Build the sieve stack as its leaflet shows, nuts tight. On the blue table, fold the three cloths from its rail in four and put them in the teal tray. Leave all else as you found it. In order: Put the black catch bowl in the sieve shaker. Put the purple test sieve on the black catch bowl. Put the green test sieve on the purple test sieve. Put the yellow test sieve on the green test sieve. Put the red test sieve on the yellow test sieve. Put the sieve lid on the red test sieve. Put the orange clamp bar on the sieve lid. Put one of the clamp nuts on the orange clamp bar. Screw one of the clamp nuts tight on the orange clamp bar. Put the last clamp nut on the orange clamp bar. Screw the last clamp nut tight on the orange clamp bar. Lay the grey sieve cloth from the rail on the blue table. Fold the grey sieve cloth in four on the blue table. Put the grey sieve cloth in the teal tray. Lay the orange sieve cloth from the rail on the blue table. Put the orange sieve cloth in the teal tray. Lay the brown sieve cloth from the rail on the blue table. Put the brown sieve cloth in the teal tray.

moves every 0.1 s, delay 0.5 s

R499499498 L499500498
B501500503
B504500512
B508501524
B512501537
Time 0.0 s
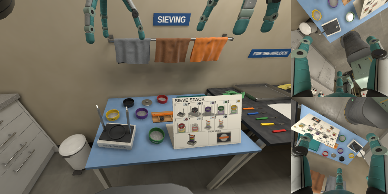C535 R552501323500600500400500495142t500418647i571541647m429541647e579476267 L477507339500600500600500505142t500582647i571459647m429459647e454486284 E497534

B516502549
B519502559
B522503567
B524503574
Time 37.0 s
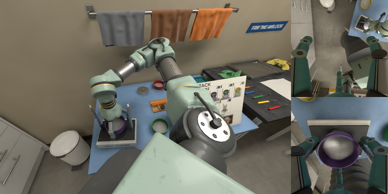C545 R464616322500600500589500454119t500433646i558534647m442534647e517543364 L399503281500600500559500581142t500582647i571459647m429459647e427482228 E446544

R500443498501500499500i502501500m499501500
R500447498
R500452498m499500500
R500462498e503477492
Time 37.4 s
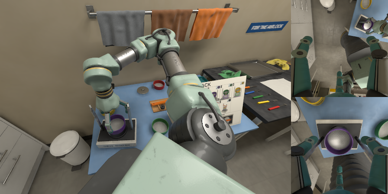C545 R464599322500600500589500454121t500431647i559534647m441534647e520533363 L399503281500600500559500581142t500582647i571459647m429459647e427482228 E446544

R501472498
R500484499
R500492499500499500500
hold
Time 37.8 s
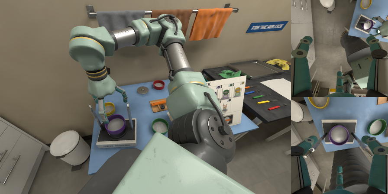C545 R463580322500600501589500454124t500430647i561535647m440535647e521523360 L399503281500600500559500581142t500582647i571459647m429459647e427482228 E446544

hold
hold
B500500499
B498502490
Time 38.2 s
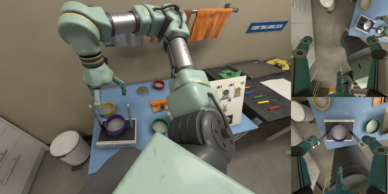C545 R463573322500600501589500454124t500430647i561535647m440535647e522518359 L399503281500600500559500581142t500582647i571459647m429459647e427482228 E446544

B494505473
B490508454
B487510442
B486511438
B487510443
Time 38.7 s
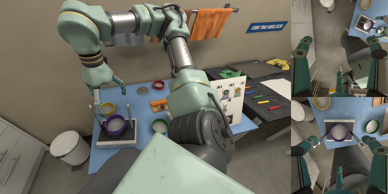C545 R463573322500600500589500455124t500430647i561535647m440535647e523518358 L399503281500600500559500581142t500582647i571459647m429459647e427482228 E446544

B490508455
B494505473
hold
hold
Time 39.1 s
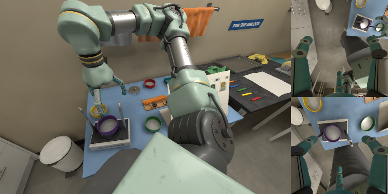C545 R464573322500600500589500455124t500430647i561535647m439535647e526518357 L400503281500600500559500581142t500582647i571459647m429459647e428481228 E446544

hold
hold
hold
hold
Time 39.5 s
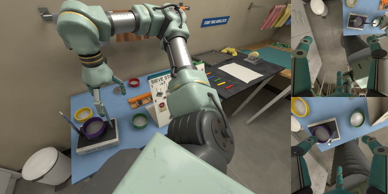C545 R463573322500600500589500455124t500430647i561535647m439535647e521518359 L399503281500600500559500581142t500582647i571459647m429459647e426482229 E446544

hold
hold
hold
hold
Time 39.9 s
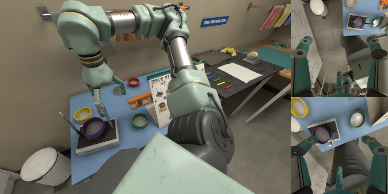C545 R464573322500600500589500455124t500430647i561535647m439535647e523518358 L399503281500600500559500581142t500582647i571459647m429459647e427482228 E446544

R501499498
hold
R504499500500498500500
R510499505500495500500
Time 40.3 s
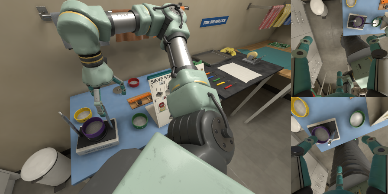C545 R463573322500600500589500455124t500430647i561535647m439535647e522518359 L399503281500600500559500581142t500582647i571459647m429459647e427482228 E446544

R520500511500490500500
R529501517500486500500
R535502520500482500500
R537502522500481500500
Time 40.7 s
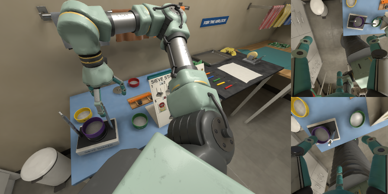C545 R464573322500600500589500455124t500430647i561535647m439535647e523518359 L399503281500600500559500581142t500582647i571459647m429459647e427482228 E446544

R536505521500480500500 L501500497
R532509518500481500500
R526518515501481500500
R520527511501481499500
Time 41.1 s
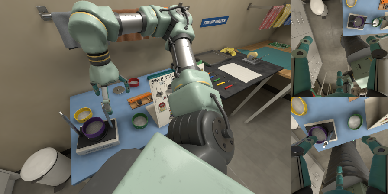C545 R471574326500600500594500466124t500430647i561535647m439535647e534521360 L399503281500600500559500581142t500582647i571459647m429459647e427482228 E446544

R515537508501481499500
R511544505500481500500
R508547504500480500500
R507548503500480500500
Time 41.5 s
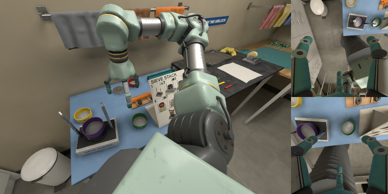C545 R482577334500600500599500489124t500430647i561535647m439535647e548527360 L399503281500600500559500581142t500582647i571459647m429459647e427482228 E446544

R507548503500482500500e505518501
R507549503500485500500
R507549504500490500500
R507550505500494500500
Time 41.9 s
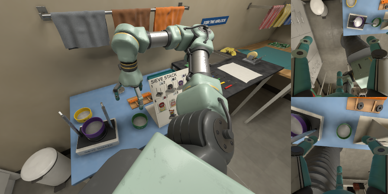C545 R487590337500600500599500512124t500430647i561535647m439535647e554536361 L399503281500600500559500581142t500582647i571459647m429459647e427482228 E446544

R507548506
R506544506
R505536505501500501500
R504528503
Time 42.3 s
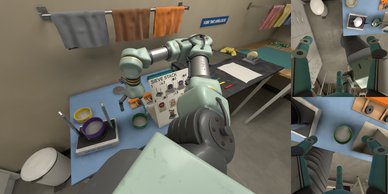C545 R490607339501600500595499532124t500430647i561535647m439535647e556542362 L399503281500600500559500581142t500582647i571459647m429459647e427482228 E446544

R503517501
R502508500
hold
hold
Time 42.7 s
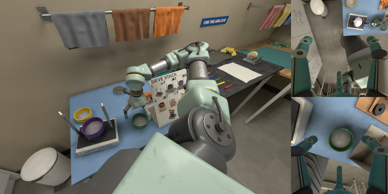C545 R492624341501600500593499536124t500430647i561535647m439535647e556549362 L399503281500600500559500581142t500582647i571459647m429459647e427482228 E446544

hold
R500502498
R500507498t500501500
R500513498t500505501i495497501m505497501
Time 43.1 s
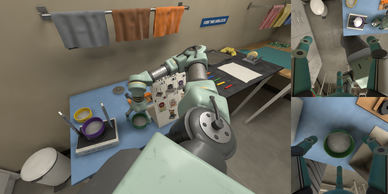C545 R493631342500600500593500536124t500430647i561535647m439535647e557551362 L399503281500600500559500581142t500582647i571459647m429459647e427482228 E446544

R501517498t500502500i498499500m502499500
R501518499t500503501i496498501m504498501
R501516499500501500500t500499499i500500499m500500499
R501512499t500502500i497498500m504498500
R501509498t500498499i502501499m499501499
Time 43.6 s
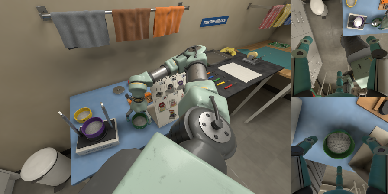C545 R493632342500600500593500536123t500431647i561535647m440535647e556552362 L399503281500600500559500581142t500582647i571459647m429459647e427482228 E446544

Rt500499500i501501500
hold
hold
hold
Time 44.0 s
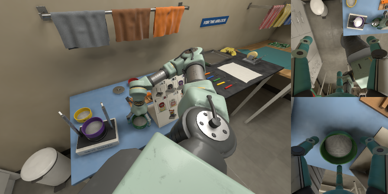C545 R493639342500600500594500535116t500434647i557533647m443533647e554554363 L399503281500600500559500581142t500582647i571459647m429459647e427482228 E446544

Rt500510500i494496500m508495500
Rt500513500i491494500m511494500
Rt500511500i491494500m511494500
Rt500503500i490494500m509495500
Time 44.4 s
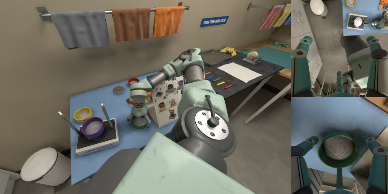C545 R493641342500600500594500535118t500433647i558534647m442533646e554554363 L399503281500600500559500581142t500582647i571459647m429459647e427482228 E446544

Rt500493500i499500500m502498500
Rt500498500i495497500m507495500
Rt500505500i488494499m513492499
Rt500509500i486493499m514492499
Ri488494499
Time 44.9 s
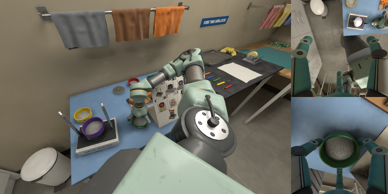C545 R493641342500600500594500535096t500444647i549528647m452528646e554554363 L399503281500600500559500581142t500582647i571459647m429459647e427482228 E446544

hold
hold
R500488499e501493500
R500476498
R499460498
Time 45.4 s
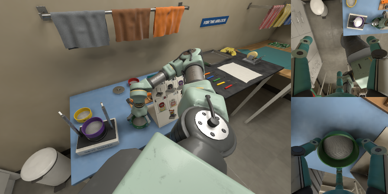C545 R493641342500600500594500535094t500441647i547526647m455525646e554554363 L399503281500600500559500581142t500582647i571459647m429459647e427482228 E446544

R498450496500499500500
R495444494
R493442492
R491443492500501500500
R491443492500502500500e491475499
R492443493500505500500
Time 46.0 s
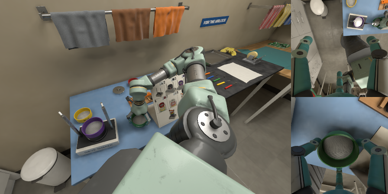C545 R493632342500600500594500535094t500441647i547526647m455525646e557550362 L399503281500600500559500581142t500582647i571459647m429459647e427482228 E446544

R493442494500508500500
R493442495500510500500t500509501i490494500m511491499
R494442495500510499500
R494442495500510499500
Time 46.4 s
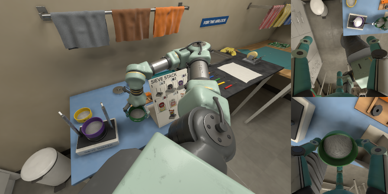C545 R490613340499600500594500535094t500440647i546526647m456527646e556544361 L399503281500600500559500581142t500582647i571459647m429459647e427482228 E446544

R493442494500511499500
R486446492500512500500
R478452489500512500500i491494499m510490499
R466467485500512500500e460469497
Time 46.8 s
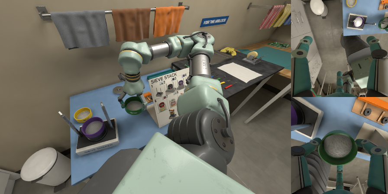C545 R488593338499600500596501526093t500440647i546526647m456526646e554535361 L399503281500600500559500581142t500582647i571459647m429459647e427482228 E446544

R456481481500512500500e450473497
R449492478500511500500
R447497477500511500500
R447499477500510500500
